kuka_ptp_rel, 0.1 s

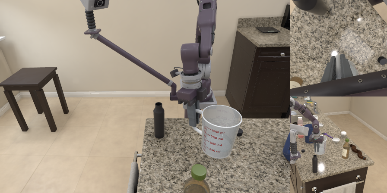R joints 9 8 0 129 11 40 -71, 375 -54 1032, 8 11 -99, -81 58 0, 12. Camera 974 -159 1503, -85 -10 -52, -8 100 -6

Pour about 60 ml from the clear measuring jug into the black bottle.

PTP_REL {A1 0.15, A2 -0.67, A3 -0.12, A4 -0.59, A5 -0.23, A6 1.28, A7 0.07}
GRIP(0.5)
